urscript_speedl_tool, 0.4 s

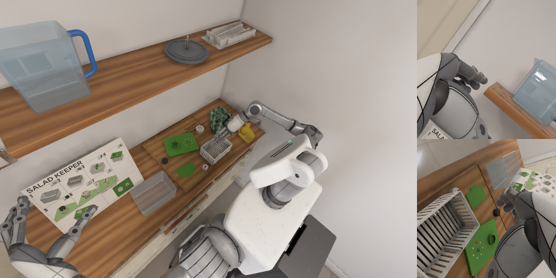R 233 875 757, -31 86 40, -63 13 -76, 104, tips 6 -39 115, 25 142 112, 7 142 113, -12 143 108. L -246 448 137, -10 16 98, 97 24 6, 104, tips 9 10 133, 25 -112 135, 6 -113 135, -11 -113 131. Base. Camera 1083, 12 78 61, 99 -15 0

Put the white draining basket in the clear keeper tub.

speedl(in_tool([0.040, 0.044, 0.026, -0.16, 0.31, 0.28]), a=5) # right
rq_move(0) # right
set_thumb([0.000, 0.000, 0.000]) # right
set_index([0.000, 0.000, 0.000]) # right
set_middle([0.000, 0.000, 0.000]) # right
set_ring([0.000, 0.000, 0.000]) # right
speedl(in_tool([0.000, 0.000, 0.000, 0.00, 0.00, 0.00]), a=5) # left
rq_move(0) # left
set_thumb([0.000, 0.000, 0.000]) # left
set_index([0.000, 0.000, 0.000]) # left
set_middle([0.000, 0.000, 0.000]) # left
set_ring([0.000, 0.000, 0.000]) # left
set_base([0.000, 0.000, 0.000])
